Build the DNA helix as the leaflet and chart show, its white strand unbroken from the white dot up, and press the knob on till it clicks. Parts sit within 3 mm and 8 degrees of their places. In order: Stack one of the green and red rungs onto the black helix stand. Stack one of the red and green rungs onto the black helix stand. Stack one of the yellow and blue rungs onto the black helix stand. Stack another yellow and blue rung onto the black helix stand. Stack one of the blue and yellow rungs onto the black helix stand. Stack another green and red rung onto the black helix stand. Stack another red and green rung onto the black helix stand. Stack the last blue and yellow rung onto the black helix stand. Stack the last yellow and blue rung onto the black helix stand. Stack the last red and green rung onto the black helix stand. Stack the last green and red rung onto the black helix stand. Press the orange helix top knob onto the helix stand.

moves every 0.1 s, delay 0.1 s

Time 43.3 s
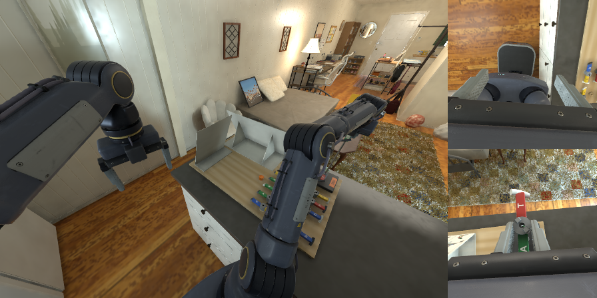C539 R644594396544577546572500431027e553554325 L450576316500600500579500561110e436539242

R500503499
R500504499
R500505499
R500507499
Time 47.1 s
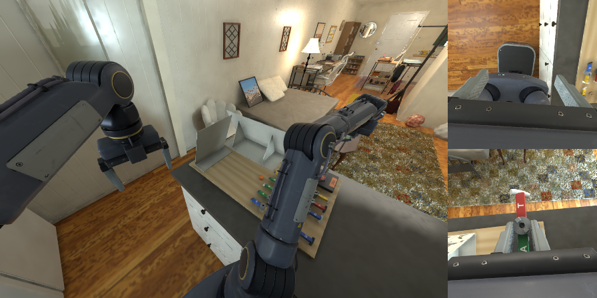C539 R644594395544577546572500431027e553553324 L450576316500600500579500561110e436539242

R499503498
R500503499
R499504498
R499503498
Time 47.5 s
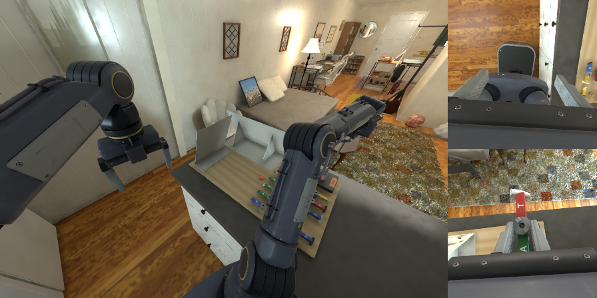C539 R643595395544577546572500431027e552553324 L450576316500600500579500561110e436539242

R499502498
hold
hold
hold
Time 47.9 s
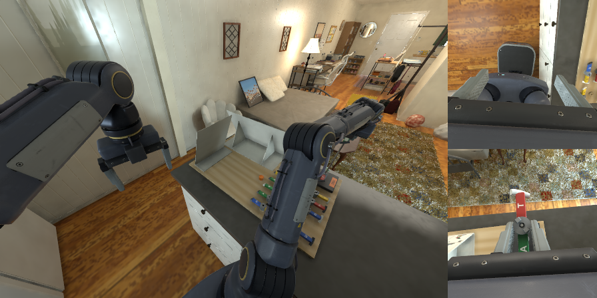C539 R643597395544577546572500431027e552553324 L450576316500600500579500561110e436539242

R499510498500496500500
R499522499500491500500
R500534499500487500500
R499541498500484500500
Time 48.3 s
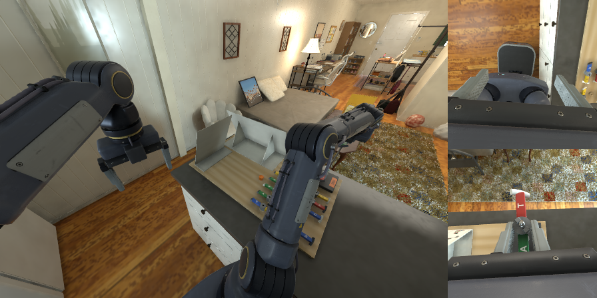C539 R643603396540577550578500437027e553553324 L450576316500600500579500561110e436539242

R499545498500483500500
R499544498500483500500
R499544499500482500500
R499544499500482500500
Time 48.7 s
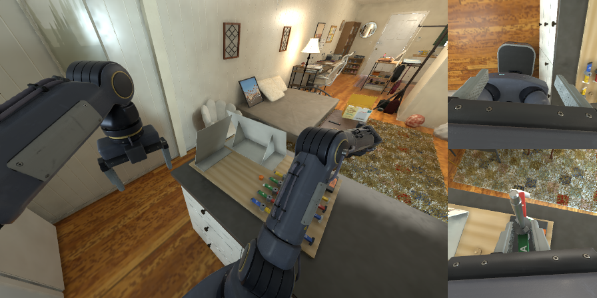C539 R643622396527577558591500458027e560556323 L450576316500600500579500561110e436539242

R499544499500483500500
R499543499500484500500
R499540499500485500500e521525509
R499533499500488500500
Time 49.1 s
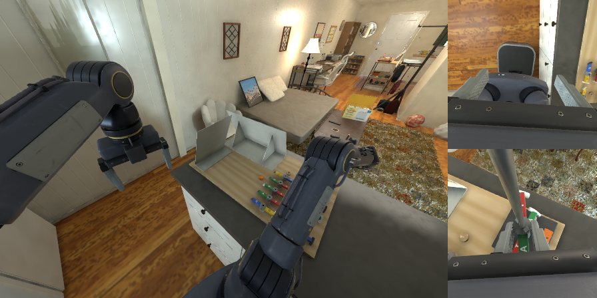C539 R643642396511577563598500483027e571565326 L450576316500600500579500561110e436539242

R499526499
R499520499500498500500
R499511498
R499508498
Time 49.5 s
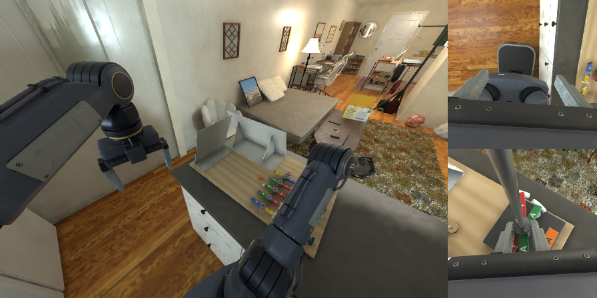C539 R643653396506577564600500491027e576572328 L450576316500600500579500561110e436539242

R500505499
R500504499
hold
hold
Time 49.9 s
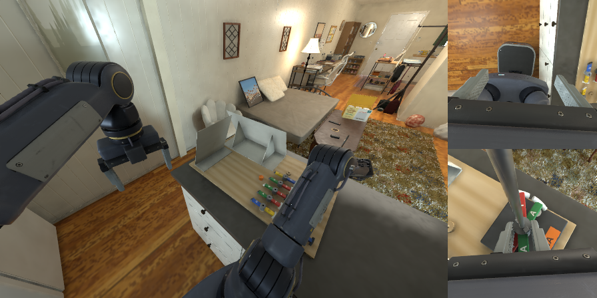C539 R643655396506577564600500491027e577573329 L450576316500600500579500561110e436539242

hold
R499501499500500500517
hold
hold
hold
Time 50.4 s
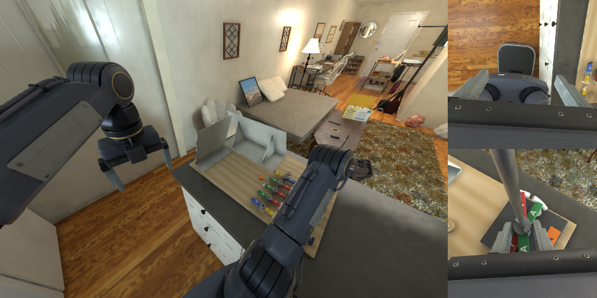C539 R643655396506577564600500491041e577573329 L450576316500600500579500561110e436539242

R500498498
hold
R500495494
R499490487
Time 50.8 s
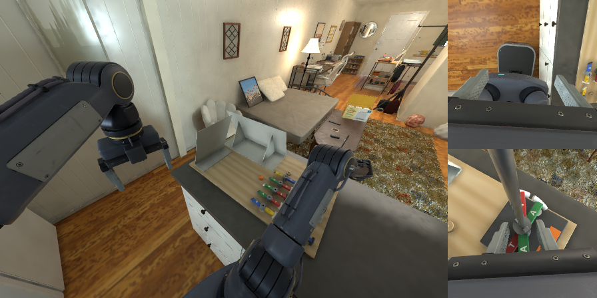C539 R643655395506577564600500491044e577574328 L450576316500600500579500561110e436539242

R497483476500499500500
R493477466
R486476459500497500500
R476479454500493500500
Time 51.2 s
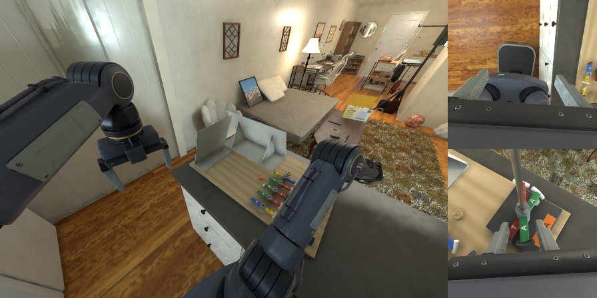C539 R641648384505577564600500492044e575566323 L450576316500600500579500561110e436539242

R467486453500489500500
R460491453500486501500
R456496456500483501500
R454501457499481500500
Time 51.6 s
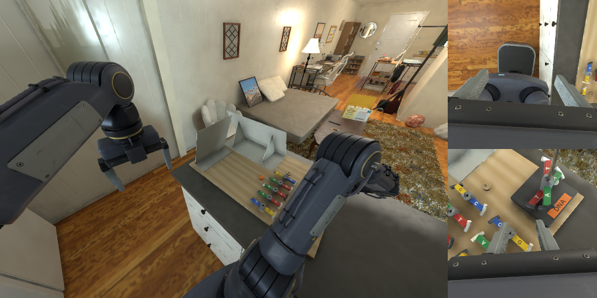C539 R627642365494577564600500509044e568554313 L450576316500600500579500561110e436539242

R452504458499480500500
R451506457500479501500
R453509458500479501500
R453511456499480500500
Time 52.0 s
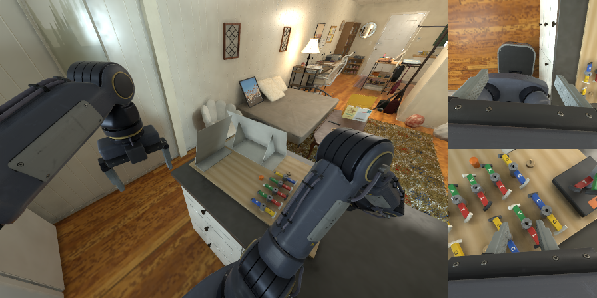C539 R607645347476577560593500537044e563547306 L450576316500600500579500561110e436539242

R455513457499482500500
R457515455500485501500
R463516459500489501500
R470516465500493500500
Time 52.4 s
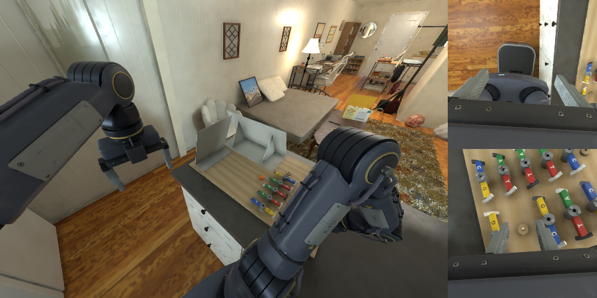C539 R589650329463577553582500558044e561545302 L450576316500600500579500561110e436539242

R478514473499495500500
R486512481
R493508490
R497503495
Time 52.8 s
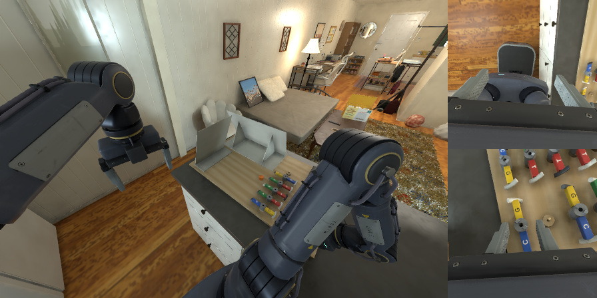C539 R580656319460577550578500562044e562546302 L450576316500600500579500561110e436539242

hold
hold
hold
R497509504
R494518508501500500500
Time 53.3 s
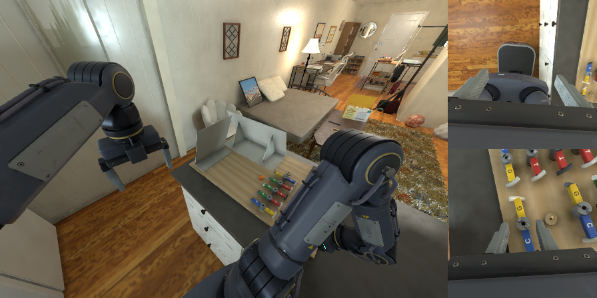C539 R580657319460577550578500562044e563546302 L450576316500600500579500561110e436539242

R494521507
R496517503
R497512500
R499507499500500500460
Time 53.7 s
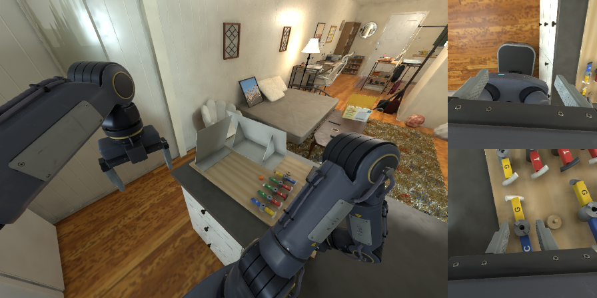C539 R578665322460577550578500562044e568550306 L450576316500600500579500561110e436539242

R500503499500500500460
R501500499500500500460
hold
hold
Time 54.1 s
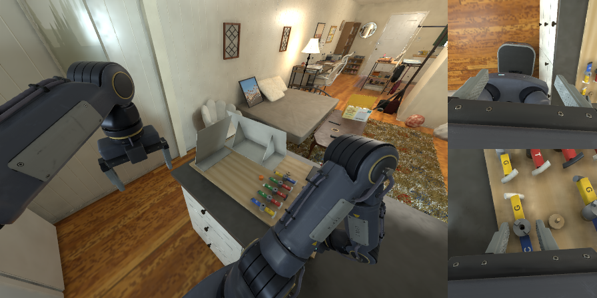C539 R578667322460577550578500562044e570552307 L450576316500600500579500561110e436539242

R499499499500500500466
hold
hold
R500498499
R500494499
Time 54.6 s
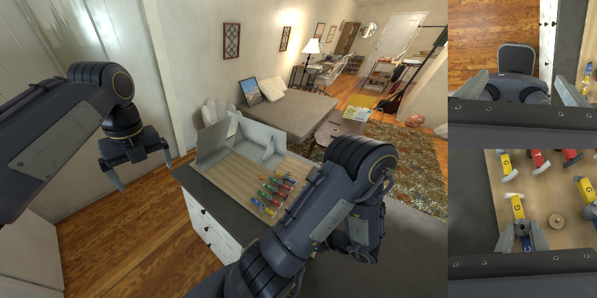C539 R578667322460577550578500562026e570552307 L450576316500600500579500561110e436539242

R500487499
R500476499
R502465501500501500500
R509455507500504500500
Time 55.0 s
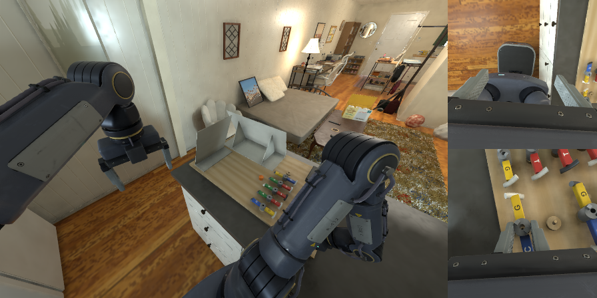C539 R578661322460577550578500562026e565548305 L450576316500600500579500561110e436539242

R516447513501507500500
R521446518501509500500
R524447522500511501500
R526450525500513501500
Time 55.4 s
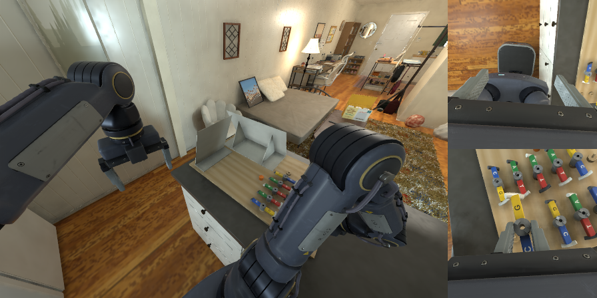C539 R585640327465577554584500555026e551539294 L450576316500600500579500561110e436539242

R527451526501515500500
R529452529501517500500
R531454531501518500500
R531458532501518500500
